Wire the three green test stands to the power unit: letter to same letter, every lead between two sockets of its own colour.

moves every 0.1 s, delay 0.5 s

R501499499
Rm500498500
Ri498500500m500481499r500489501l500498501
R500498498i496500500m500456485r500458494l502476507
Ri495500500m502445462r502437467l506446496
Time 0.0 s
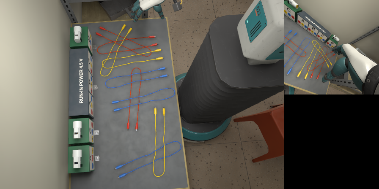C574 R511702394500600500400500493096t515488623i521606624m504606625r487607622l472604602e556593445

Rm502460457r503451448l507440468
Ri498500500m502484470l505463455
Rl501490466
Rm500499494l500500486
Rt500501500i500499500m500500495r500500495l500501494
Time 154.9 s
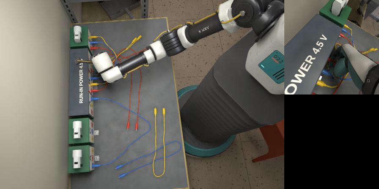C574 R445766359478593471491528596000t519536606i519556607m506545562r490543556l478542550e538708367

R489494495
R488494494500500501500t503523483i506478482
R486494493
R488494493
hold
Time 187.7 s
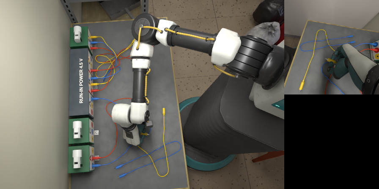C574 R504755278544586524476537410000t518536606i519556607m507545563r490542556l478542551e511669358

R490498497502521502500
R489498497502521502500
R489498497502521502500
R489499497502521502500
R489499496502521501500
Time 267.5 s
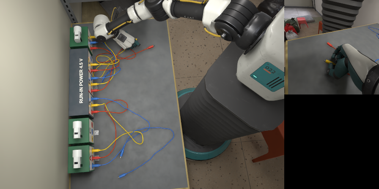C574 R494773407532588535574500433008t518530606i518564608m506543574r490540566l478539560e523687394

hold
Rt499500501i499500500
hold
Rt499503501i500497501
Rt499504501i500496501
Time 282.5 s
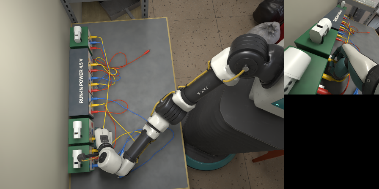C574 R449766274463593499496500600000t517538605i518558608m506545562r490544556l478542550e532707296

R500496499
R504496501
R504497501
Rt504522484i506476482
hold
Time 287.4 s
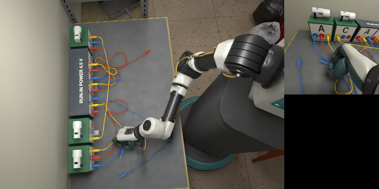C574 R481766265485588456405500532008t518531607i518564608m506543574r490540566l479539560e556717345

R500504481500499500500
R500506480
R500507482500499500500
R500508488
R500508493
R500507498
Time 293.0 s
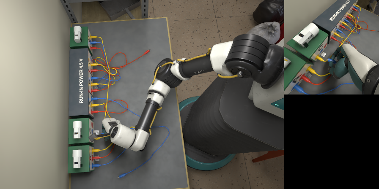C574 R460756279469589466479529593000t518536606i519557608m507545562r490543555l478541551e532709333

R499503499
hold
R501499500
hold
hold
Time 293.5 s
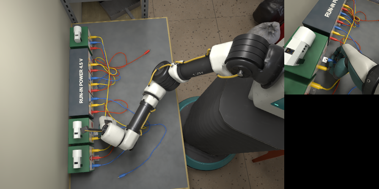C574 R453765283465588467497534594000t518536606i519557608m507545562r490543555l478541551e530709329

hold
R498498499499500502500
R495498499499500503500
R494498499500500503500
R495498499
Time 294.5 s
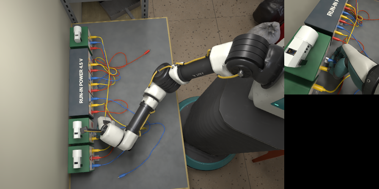C574 R451766282463587467496534594000t518536606i519557608m507545562r490543555l478541551e530709328

Rt503520487i504481487
Rt504522485i505479485
Rt504524483i505477483
Rt504525482i506476482
R497497498
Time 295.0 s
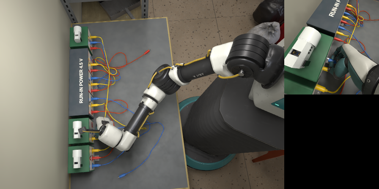C574 R449766282463587467496534594000t517537606i519557608m507545562r490543555l478541551e529709326

R495496497
R493495496
R491495495
R490494494
R489494493
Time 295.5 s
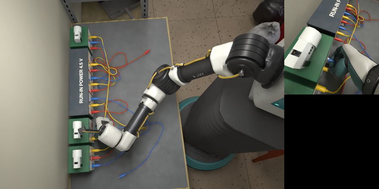C574 R449766282463587467496534594000t517537606i518557608m507545562r490543555l478541551e529709326

R488494493
R488494492i506474480
R490493492
R490493492
R494494495
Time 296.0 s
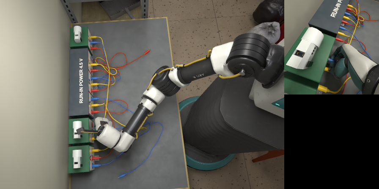C574 R448765282463587467497534594000t515538605i518558608m507545562r490543555l478541551e528708324

R501496499
R504497501
R504497500
hold
hold
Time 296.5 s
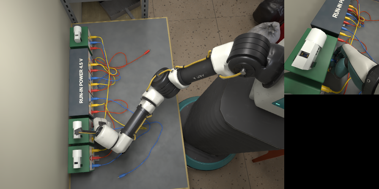C574 R447765281463587468497534594000t514539605i518559608m507545562r490543555l478541551e528708322

R503497499m500500501
Rt504517489i504480486m500499503r500499502l500499501
R504497500t503503497i501494495m500498507r500499504l501499503
Rt502493502i499504499m500500508r500498508l501498507
R505496500t501491502i499506499m500501507r500499505l500499505
R506494501t500492502i499506500m500500505
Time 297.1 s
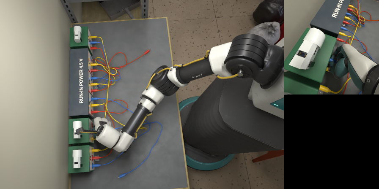C574 R447765282463587467496534594000t516539605i519558608m507545562r490543555l478541551e528708325

R509489503t500497500r500500503l500500502
R513483505t500500499i500501500l501499502
R521477503501499500500i500499500m500500501l500500502
R528475498502498500500r500500502l500500501
R533478481505495502500
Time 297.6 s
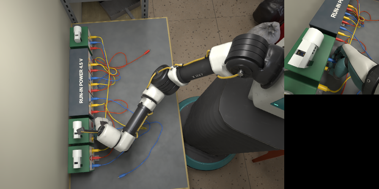C574 R448765281463587467496534594007t517531607i518563607m507544572r490541562l478539557e529708326

R535484463508493503500
R535490450509491504500
R534494446510490504500
R534498447510490505500
R534500448510490505500
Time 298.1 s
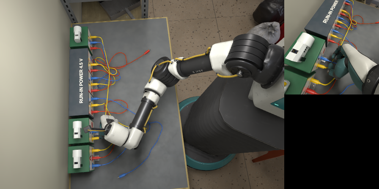C574 R459755281463587468492531595009t517530606i518564608m507543574r490541566l478539559e531709333

R533505450509490506500
R532511451509490506500
R527518457507491505500
R519523465506493504500
R508525479503495503500
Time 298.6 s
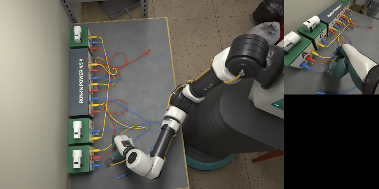C574 R476753256461589477475514596009t517530606i518564608m507543574r490541566l478539559e551719303

R500523490
R497514498
hold
hold
hold
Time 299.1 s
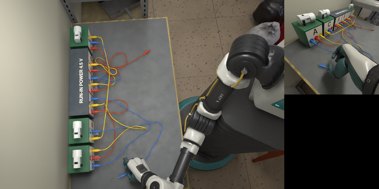C574 R486762236457589482462500592009t517530606i518564608m507543574r490541566l478539559e563717286

hold
hold
R502498501
hold
hold
hold
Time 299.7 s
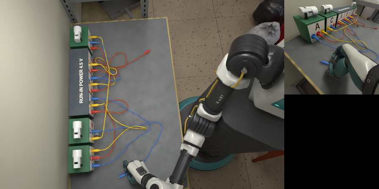C574 R485766236457588482461500592009t517530606i518564608m507543574r490541566l478539559e562716285

R496503498
R491507496
R488512495
R489514496
R492515497
R495513498
R498509499
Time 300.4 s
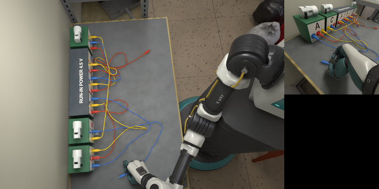C574 R485767235457588482461500592009t517530606i518564608m507543574r490541566l478539559e562716285

R500505500
R501502500
hold
hold
Rt500504500i501495500
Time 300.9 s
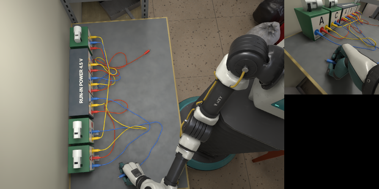C574 R480775233457588482461500592009t517530606i518564608m507543574r490541566l478539559e557713280

hold
hold
Rt499502501i500496501
Ri500496501
Ri499500500
Rt501508495i502492495m500500499r500500498l501500499
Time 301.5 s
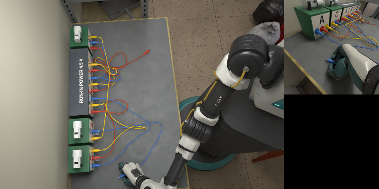C574 R480775233457588481461500592006t518532606i518561607m507543574r490541566l478539559e557712279

Rt502517489i504484489m500500497r500500497l501500497
R502499501t503523484i505478483
R502491501i505479484m500500497r500500497l501500497
R502480501t503524484i505477483m500500497r500500497
R501466500t503520487i505480486m500500497l500501498
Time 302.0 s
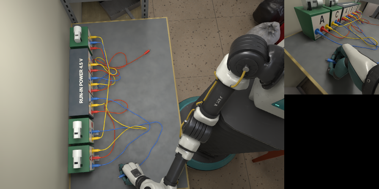C574 R479775233457588481461500592002t518534607i518558608m507543574r490541566l478539559e557712279

R501459504t502516491i504483490m500500497r500500497l500500498
R502459517499500499500t502511494i503487493m500500497l500500498
R502463532497500498500t502512493i503486492m500500497r499500497l500501498
R502473541496500497500t502515491i504484490m500500497r499501497l500501498
R501483542497500497500t502518489i504482488m500500497
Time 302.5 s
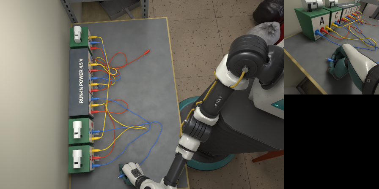C574 R480773233457588482461500592000t518537605i519557607m507544570r491540562l479539555e557713281

R501490534498500497500t502520486i505480485m500501498l500501499
R501493525498500498500t502520487i505480486m500501498r500501499
R501496512t502516490i504484489m500501498r500501498l500501499
Rt501511493i503487492m500501498l500501499
Rt500510494i502489493m500501499r500501499
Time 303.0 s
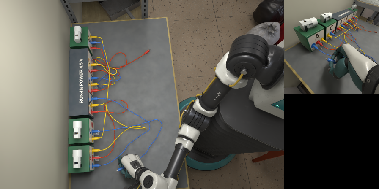C574 R480755246460589478461506592000t518536606i519556608m507544565r490541557l479540552e558720298

Rr500502500
R501498500
B500500498
Rt503511494m500500501 B500500490
B500501474
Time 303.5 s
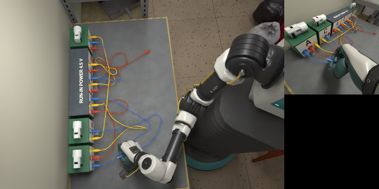C574 R480753254462589476461509592000t518536605i519556607m507545561r490542555l478542550e557721305

B499501457
B499501442
B498501434
B498502432
Rt504511494i498489494 B499502435
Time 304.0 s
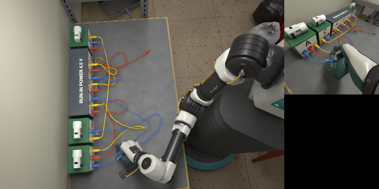C574 R480753257462589476463508592000t516536606i523555607m507546562r490544556l478542550e557721307

B499501442
B499501455
Ri502490494 B499500472
hold
hold
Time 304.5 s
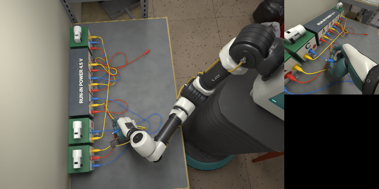C574 R474753289458589485484509598000t516536606i523555607m507546562r490544556l478542550e561721321

hold
hold
hold
hold
R498498509499500500500
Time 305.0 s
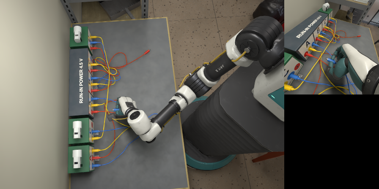C574 R474753306456589490495509600000t519535605i519556607m507546562r490544556l478542550e564721326

R494498519498500499500
R490497531497500499500
R487497538496500498500
R484497548495500498500
R482498554495500498500
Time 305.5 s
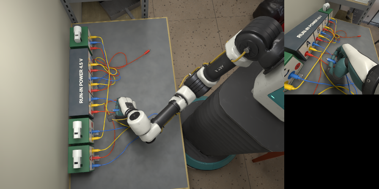C574 R474753305456589490495509600000t519535605i519556607m507546562r490544556l478542550e563721327

R481498557494500498500
R481498557494500497500
R481497557494500497500t502514493i503487492l500500501
R481498556494500497500t502516491i503485490
R481500556494500497500t502519489i504483488
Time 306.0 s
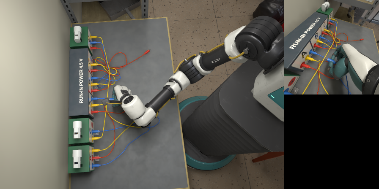C574 R468752324458590484495515599000t519535605i519556607m507546562r490544556l478542550e555716352

R481503556495500497500t503521487i505481486
R481508553495500498500t503523485i505479484
R482514548495500498500t503524484i506478483
R484519535496500499500
R487521522
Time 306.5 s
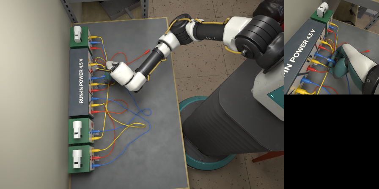C574 R458753352462589475496526597000t519536605i519556607m507546562r490544556l478542551e544689385

R491519510
R494515502500499500500
R497508498t502522485i505479483
Rt502518489i504482487m500500499r500500499l500500499
Rt501514492i503486490m500500498r500501498l500501498
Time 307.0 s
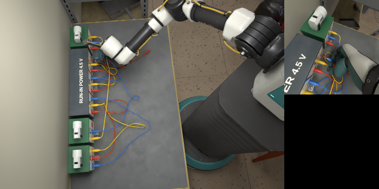C574 R450759374465588468497534594000t519536605i519556607m507546562r490544556l478542551e541679389

R502498499t500510495i502489493m500500499r500500499l500500499
Rt501510495
Rm500500501l501499501
hold
hold
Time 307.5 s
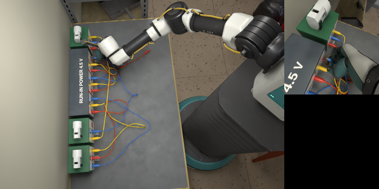C574 R447765376465588466496534594000t519536606i519556607m507546562r490544555l478542550e542689383

hold
Rt503511493i496489492m500500501r500500501
R500499500499500497500
R499501501498500491500
R497502502496500486500
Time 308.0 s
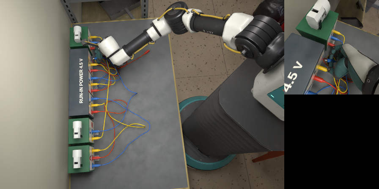C574 R447766376465588467496534594000t518535606i525555607m507546562r490544555l478542550e542689383

R497502502495500484500
R497501500496500487500t504513493i499488492
R496502500t504516491i500486490
R495502500499499497500t504519489i501484488
R496499499t503515493i502488493m500500499r499500499
